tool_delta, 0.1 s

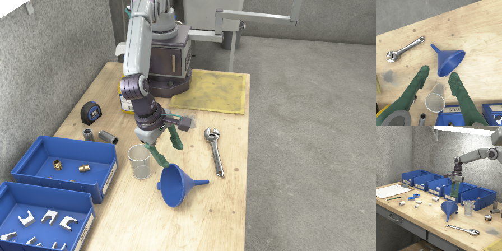R -46 566 554, 30 95 7, -57 23 -79, 44. Camera 714, 0 65 76, 100 0 0

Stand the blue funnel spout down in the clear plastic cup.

R497503502506510511500
